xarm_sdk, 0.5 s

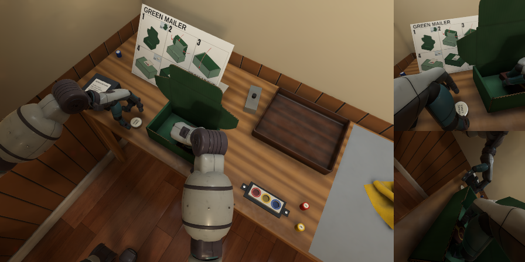R 607 26 26, 41 2 -91, -2 100 1, 33, tips 22 21 153, 22 93 155, 9 56 79. L 550 251 55, 4 -40 -92, -99 -15 2, 44, tips 21 -14 153, 21 -103 155, 9 -54 93. Camera 264 -209 832, 42 25 -87, 55 -83 3
right.set_servo_cartesian([606.7, 25.9, 26.1, 179.4, 24.5, -179.3])
right.set_gripper_position(238)
right.move_thumb(21.8, 20.7, 153.3)
right.move_index(21.9, 93.1, 154.9)
right.move_middle(8.6, 55.6, 78.5)
left.set_servo_cartesian([549.6, 251.2, 55.3, 178.9, -23.5, -80.9])
left.set_gripper_position(318)
left.move_thumb(21.1, -13.5, 153.4)
left.move_index(21.5, -102.9, 155.0)
left.move_middle(8.7, -53.9, 92.9)

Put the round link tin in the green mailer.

right.set_servo_cartesian([606.7, 25.9, 26.3, 179.4, 24.5, -179.3])
right.set_gripper_position(302)
right.move_thumb(21.6, 15.1, 153.4)
right.move_index(22.1, 100.8, 154.9)
right.move_middle(8.6, 53.3, 88.0)
left.set_servo_cartesian([549.6, 251.2, 19.0, 179.4, -23.7, -81.6])
left.set_gripper_position(308)
left.move_thumb(21.1, -14.3, 153.4)
left.move_index(21.5, -101.9, 155.0)
left.move_middle(8.7, -54.9, 92.9)
